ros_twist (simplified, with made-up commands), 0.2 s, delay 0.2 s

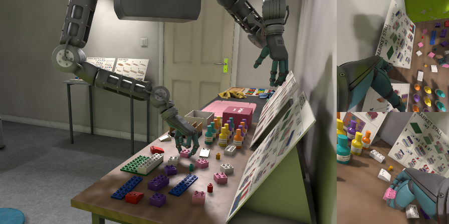R 240 33 21, 1 1 -100, 77 64 1, 26, tips 15 26 124, 23 67 125, 6 67 125, -10 40 64. L 302 305 307, -46 0 -89, -89 0 46, 96, tips 15 12 123, 21 -106 124, 4 -106 125, -13 -107 122. Base. Camera 1121 -364 390, -91 34 -22, 34 94 2

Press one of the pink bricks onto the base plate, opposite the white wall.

right_twist: {linear: {x: 0.016, y: -0.086, z: 0.108}, angular: {x: 0.00, y: 0.00, z: 0.07}}
right_gripper: {position: 0.010}
right_thumb: {thumb_x: 0.000, thumb_y: 0.000, thumb_z: 0.000}
right_index: {index_x: 0.000, index_y: -0.007, index_z: -0.006}
right_middle: {middle_x: 0.000, middle_y: -0.005, middle_z: -0.003}
right_ring: {ring_x: 0.000, ring_y: 0.000, ring_z: -0.007}
left_twist: {linear: {x: 0.000, y: 0.000, z: 0.000}, angular: {x: 0.00, y: 0.00, z: 0.00}}
left_gripper: {position: 0.096}
left_thumb: {thumb_x: 0.000, thumb_y: 0.000, thumb_z: 0.000}
left_index: {index_x: 0.000, index_y: 0.000, index_z: 0.000}
left_middle: {middle_x: 0.000, middle_y: 0.000, middle_z: 0.000}
left_ring: {ring_x: 0.000, ring_y: 0.000, ring_z: 0.000}
cmd_vel: {linear: {x: 0.000, y: 0.000}, angular: {z: 0.00}}
